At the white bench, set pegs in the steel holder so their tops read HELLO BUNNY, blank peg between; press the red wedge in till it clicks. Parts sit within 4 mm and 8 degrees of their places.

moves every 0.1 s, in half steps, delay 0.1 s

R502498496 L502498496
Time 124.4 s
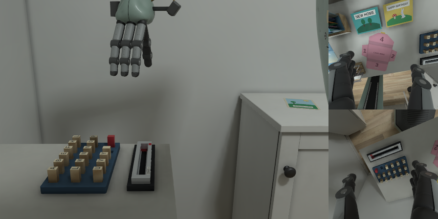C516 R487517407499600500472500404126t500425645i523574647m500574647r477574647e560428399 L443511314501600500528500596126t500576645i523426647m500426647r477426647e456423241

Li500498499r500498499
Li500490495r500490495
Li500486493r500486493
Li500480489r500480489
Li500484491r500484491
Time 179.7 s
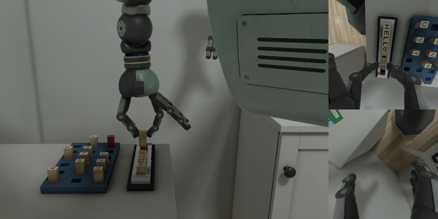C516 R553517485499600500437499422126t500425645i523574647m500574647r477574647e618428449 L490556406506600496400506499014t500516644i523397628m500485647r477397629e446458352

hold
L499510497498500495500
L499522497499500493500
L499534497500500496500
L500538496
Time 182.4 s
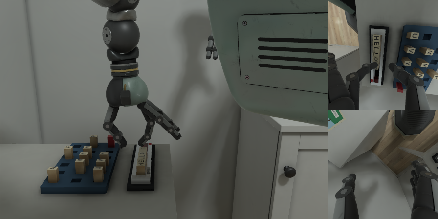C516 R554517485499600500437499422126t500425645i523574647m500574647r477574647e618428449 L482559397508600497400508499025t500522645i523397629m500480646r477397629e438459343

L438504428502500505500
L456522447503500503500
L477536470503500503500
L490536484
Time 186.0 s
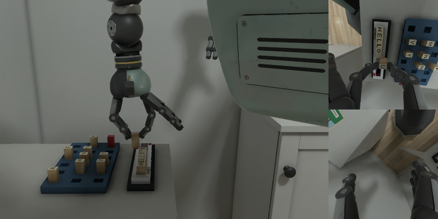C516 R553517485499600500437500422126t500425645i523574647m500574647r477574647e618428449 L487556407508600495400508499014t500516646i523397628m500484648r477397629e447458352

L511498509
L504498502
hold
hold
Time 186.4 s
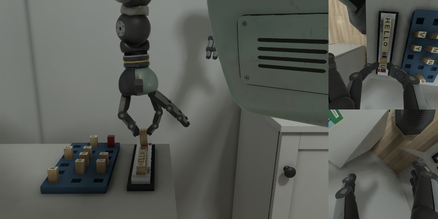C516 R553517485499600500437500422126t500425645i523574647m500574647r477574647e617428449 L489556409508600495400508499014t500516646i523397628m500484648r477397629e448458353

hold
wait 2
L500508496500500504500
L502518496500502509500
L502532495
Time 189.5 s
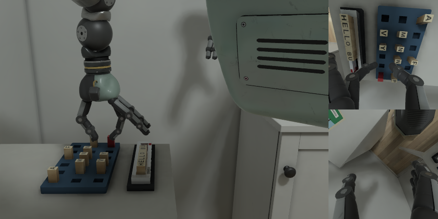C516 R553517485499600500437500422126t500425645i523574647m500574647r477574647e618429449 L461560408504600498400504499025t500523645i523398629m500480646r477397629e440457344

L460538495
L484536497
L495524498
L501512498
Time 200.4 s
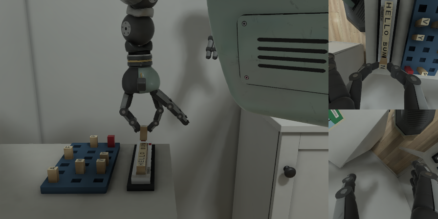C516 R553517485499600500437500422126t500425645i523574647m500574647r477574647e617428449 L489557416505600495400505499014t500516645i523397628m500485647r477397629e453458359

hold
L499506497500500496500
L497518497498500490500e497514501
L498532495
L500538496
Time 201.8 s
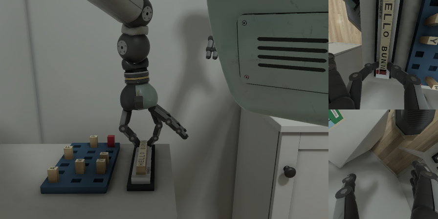C516 R553517485499600500437499422126t500425645i523574647m500574647r477574647e618428450 L489567415509599494400509499015t500516645i523397628m500484647r477397629e452465359

Lt500501500m500499500
hold
Lt500501499m500499499
Lt500502500m500499500
Lt500505500m500495500
L499496497m500496500
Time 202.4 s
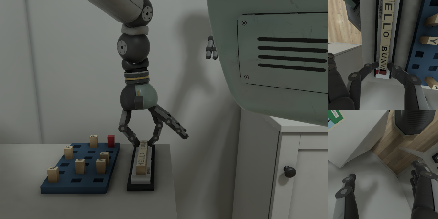C516 R553517485499600500437499422126t500425645i523574647m500574647r477574647e618428450 L489567415509599494400509499018t500518645i523397628m500483647r477397629e452465359

L499486497t500503500i500501501
L498476495502500501500m500499499
L483466484503500503500
L464464468
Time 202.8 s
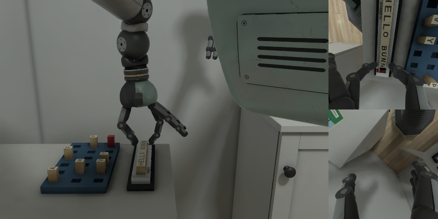C516 R553517485499600500437499422126t500425645i523574647m500574647r477574647e618428450 L489563415509599495400509499025t500522645i523397629m500479647r477397629e450462357

L443476452503500503500
L429490444505500504500e449480439
L426502440
L434508446503500503500
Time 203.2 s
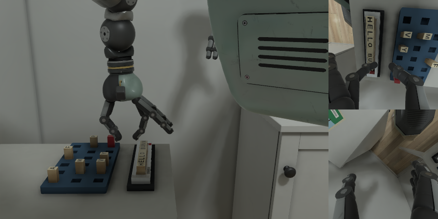C516 R553517485499600500437499422126t500425645i523574647m500574647r477574647e618428449 L476559405506600498400506499025t500522645i523398629m500479646r477397629e440458344

L457522465
L480536482501500503500
L494534493501500503500
L499522497
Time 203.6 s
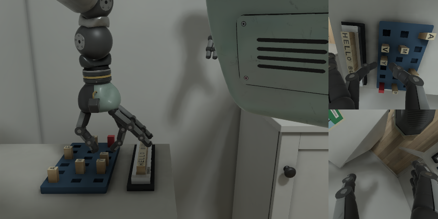C516 R553517485499600500437499422126t500425645i523574647m500574647r477574647e618428449 L468565398504600499400504499025t500522645i523398629m500479646r477397629e436461340

L499510497
hold
L502498496
hold
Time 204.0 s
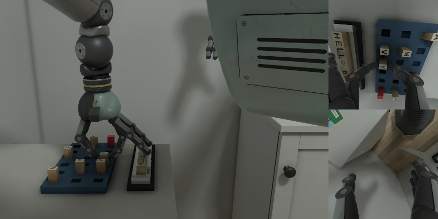C516 R553517485499600500437499422126t500425645i523574647m500574647r477574647e618428449 L467567398504600499400504499025t500522645i523398629m500479646r477397629e436462340

hold
hold
Lt500495500i500499499m500506500
hold
Lt500495500
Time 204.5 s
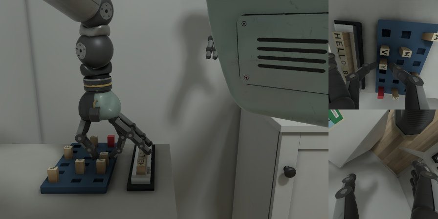C516 R553517485499600500437499422126t500425645i523574647m500574647r477574647e618428449 L468567398504600499400504499019t500519645i523397629m500482647r477397629e436462340

Lm500503500
Lt500498500m500502500
Lt500497500m500504500
Lt500496499m500505499
Lt500495499m500506499
Lt500495498m500507498
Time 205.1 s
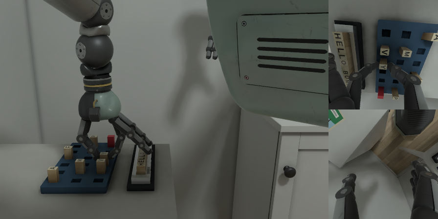C516 R553517485499600500437499422126t500425645i523574647m500574647r477574647e618428449 L468567398504600499400504499015t500517645i523397628m500484647r477397629e436462340

Lt500494498m500508497
hold
hold
L499484497
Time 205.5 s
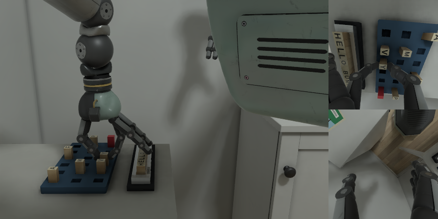C516 R553517485499600500437499422126t500425645i523574647m500574647r477574647e618428449 L468567398504600499400504499014t500516645i523397628m500485647r477397629e436462340

L503468499
L513448510498500499500
L530440525
L553458548497500497500e543478550
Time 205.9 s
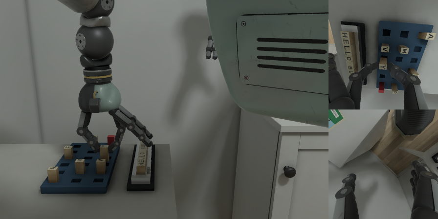C516 R553517485499600500437500422126t500425645i523574647m500574647r477574647e618428449 L469561399504600499400504499014t500516645i523397628m500485647r477397629e437459340

L571484565497498497500
L572500568496498498500
L568502562496500498500
L549502542
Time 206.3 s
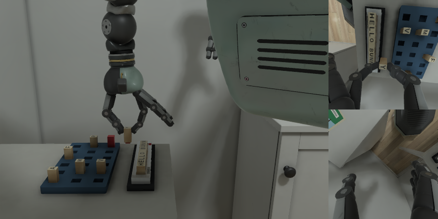C516 R554517485499600500437499422126t500425645i523574647m500574647r477574647e618429449 L483556414506600496400506498014t500516645i523397628m500485647r477397629e451457356

L532500526501500498500
L513500510
hold
L499498497
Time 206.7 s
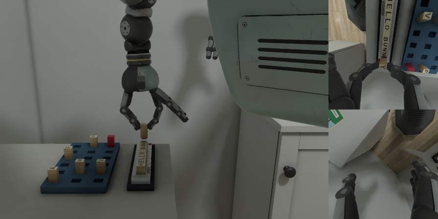C516 R553517485499600500437500422126t500425645i523574647m500574647r477574647e617428449 L489557420507600495400507498014t500516645i523397628m500485647r477397629e455459360

hold
hold
hold
hold
L499508497
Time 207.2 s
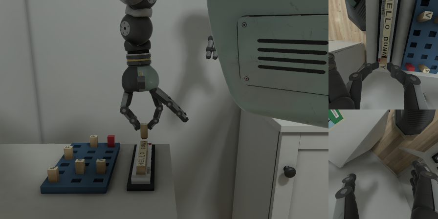C516 R553517485499600500437499422126t500425645i523574647m500574647r477574647e618428449 L489556420507600495400507498014t500516645i523397628m500485647r477397629e455459360

L502520496501500503500
L502532496
L500536496499500502500
L501532494
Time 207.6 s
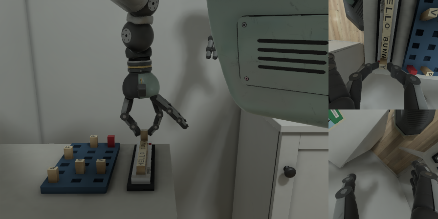C516 R553517485499600500437499422126t500425645i523574647m500574647r477574647e618428449 L489563419505600495400505498014t500516645i523397628m500485647r477397629e456462361

L501522494
L501512494
L500506496
hold
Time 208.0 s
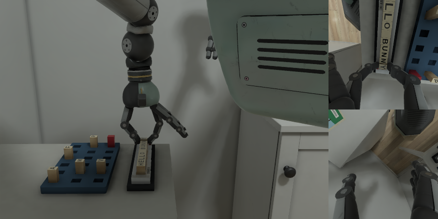C516 R553517485499600500437499422126t500425645i523574647m500574647r477574647e618428449 L489566419505600495400505498014t500516645i523397628m500485647r477397629e456465361

hold
L502498496
hold
hold
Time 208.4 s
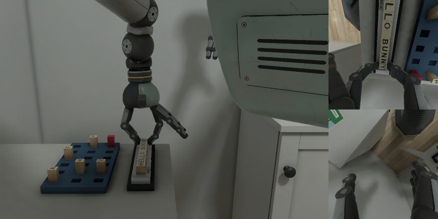C516 R553517485499600500437499422126t500425645i523574647m500574647r477574647e618428449 L489567419505600495400505498014t500516645i523397628m500485647r477397629e456465361

hold
Lt500500499m500501500
Lt500499500m500501500
Lt500501500m500499500
hold
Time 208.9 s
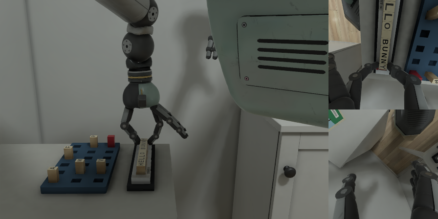C516 R553517485499600500437499422126t500425645i523574647m500574647r477574647e618428449 L489567419505600495400505498016t500517645i523397628m500484648r477397629e456465361

Lt500501500m500499500
Lt500502500m500499500
Lt500505500m500495500
L499496497m500496499
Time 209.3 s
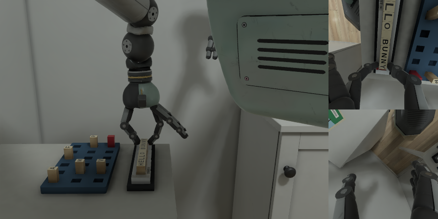C516 R553517485499600500437499422126t500425645i523574647m500574647r477574647e618428449 L489567419505600495400505498020t500519645i523397628m500482648r477397629e456465361

L499484497i500501501m500497499
L496470498502500501500
L471464506504500502500e495470491
L438466516
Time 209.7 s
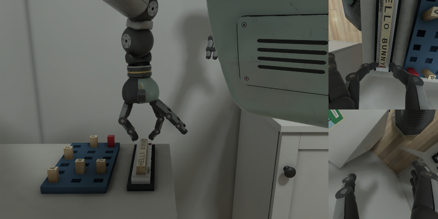C516 R553517485499600500437499422126t500425645i523574647m500574647r477574647e618428449 L489563419505600496400505498026t500522645i523397629m500479647r477397629e455463361

L415478523504500502500
L408498524504502502500
L430520519504502502500m500501500
L456534511
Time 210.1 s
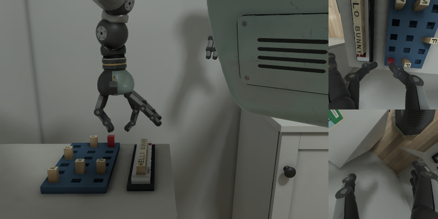C516 R553517485499600500437500422126t500425645i523574647m500574647r477574647e617428449 L469561425504600498400504499026t500522645i523398629m500479647r477397629e453460358

L483534503
L496526498502500501500
L502514496
hold
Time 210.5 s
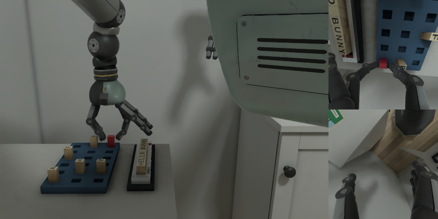C516 R553517485499600500437499422126t500425645i523574647m500574647r477574647e618428449 L467567425504600499400504499025t500522645i523398629m500480647r477397629e453464359

hold
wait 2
Lt500494500i500499499m500506500
hold
Lm500505500
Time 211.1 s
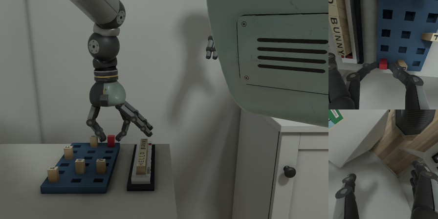C516 R553517485499600500437499422126t500425645i523574647m500574647r477574647e618428449 L467567425503600499400503499019t500519645i523397629m500483647r477397629e453464359

hold
Lt500497499m500502500
Lt500496498m500503499
Lt500495498m500505499
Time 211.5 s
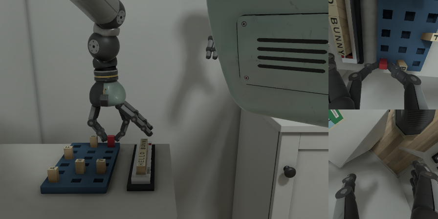C516 R553517485499600500437499422126t500425645i523574647m500574647r477574647e618428449 L467567425503600499400503499016t500517645i523397628m500484647r477397629e453464359

Lt500494498m500506498
Lm500507498
Lm500508497
hold
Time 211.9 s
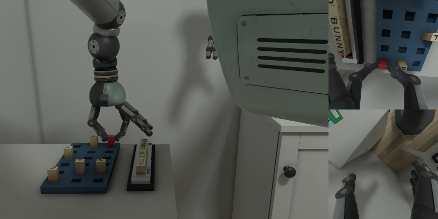C516 R553517485499600500437499422126t500425645i523574647m500574647r477574647e618428449 L467567425504600499400503499014t500516645i523397628m500484647r477397629e453464359

hold
L501488498
L501474498
L506454496
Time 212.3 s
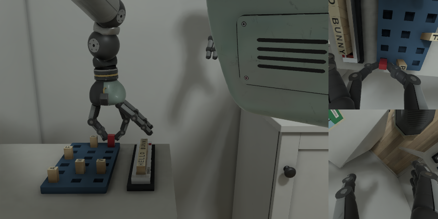C516 R553517485499600500437499422126t500425645i523574647m500574647r477574647e618428449 L467566426504600499400504499014t500516645i523397628m500484647r477397629e453464359

L519442493501500498500
L548454491
L576476488499500497500
L585492488e519498515
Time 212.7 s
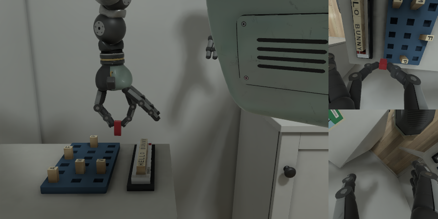C516 R553517485499600500437500422126t500425645i523574647m500574647r477574647e618428449 L474556425505600499400505499014t500516645i523397628m500484647r477397629e452458357

L573498489501500498500e519498515
L552500491501500498500
L532502493
L516500494
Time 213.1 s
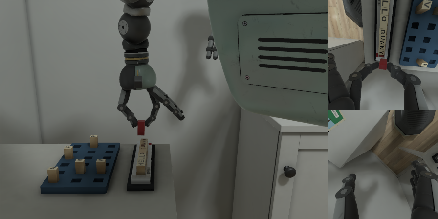C516 R554517485499600500437499422126t500425645i523574647m500574647r477574647e618428449 L488556423505600499400505499014t500516645i523397628m500484647r477397629e455457360

hold
hold
hold
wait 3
L500510496500500496500
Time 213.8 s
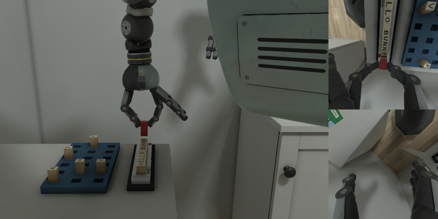C516 R553517485499600500437499422126t500425645i523574647m500574647r477574647e618428449 L489556423506600499400506499014t500516645i523397628m500484647r477397629e456458360

L500520496501500494500
L499528497
L499532497
L502528496
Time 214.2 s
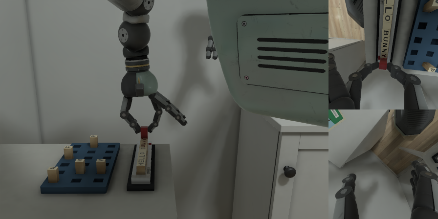C516 R553517485499600500437500422126t500425645i523574647m500574647r477574647e618428449 L489562423509600499400509499014t500516645i523397628m500484647r477397629e455462360

L502520496500500500500
L499512497
L499506497
hold
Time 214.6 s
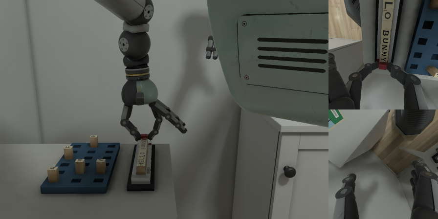C516 R553517485499600500437499422126t500425645i523574647m500574647r477574647e618428449 L489565423509600499400509499014t500516645i523397628m500484647r477397629e455464361

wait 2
Lt500501500m500501500
Lt500499500m500501500
Lt500501500m500499500
hold
Lt500501500m500499500
